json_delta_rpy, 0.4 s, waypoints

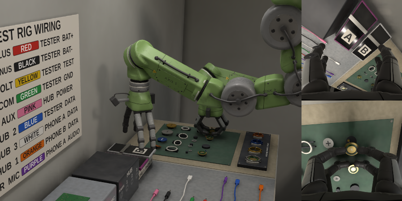R 436 -83 815, 4 -21 -98, -94 -33 3, 22, tips 18 -19 131, 18 19 130, -18 12 129, -18 -13 129. L 434 357 932, 1 0 -100, 88 -48 1, 126, tips 18 74 147, 18 -74 147, -18 -74 147, -18 74 147. Base. Camera -363 1279 1412, 61 -74 -29, -77 -64 2

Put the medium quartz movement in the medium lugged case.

{"right": {"position": {"x": -0.3, "y": -0.4, "z": 1.9}, "rotation": {"roll": -0.1, "pitch": 0.1, "yaw": 0.0}, "grip": 0.06, "thumb": {"thumb_x": 0.0, "thumb_y": 3.8, "thumb_z": -1.6}, "index": {"index_x": 0.0, "index_y": -5.9, "index_z": -2.2}, "middle": {"middle_x": 0.0, "middle_y": -1.1, "middle_z": -0.1}, "ring": {"ring_x": 0.0, "ring_y": 0.6, "ring_z": -0.1}}, "left": {"position": {"x": -0.1, "y": 0.1, "z": 0.0}, "rotation": {"roll": 0.0, "pitch": -0.1, "yaw": 0.0}}}
